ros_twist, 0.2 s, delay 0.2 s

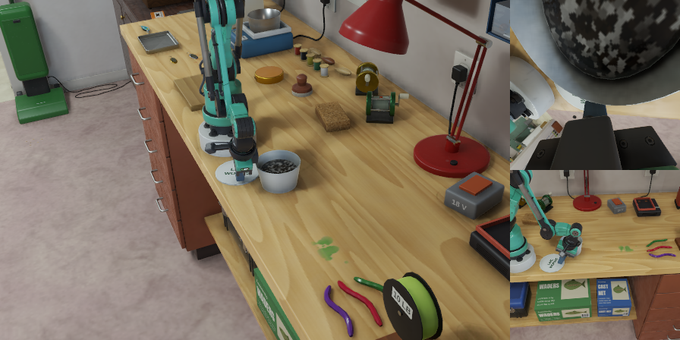R 61 -176 899, -19 38 -91, 28 -87 -42, 0. Camera 303 -1251 1632, -16 82 -55, 99 14 -7

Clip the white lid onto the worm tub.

twist: {linear: {x: -0.001, y: -0.072, z: 0.002}, angular: {x: -0.24, y: 0.14, z: 0.00}}
gripper: {position: 0.000}
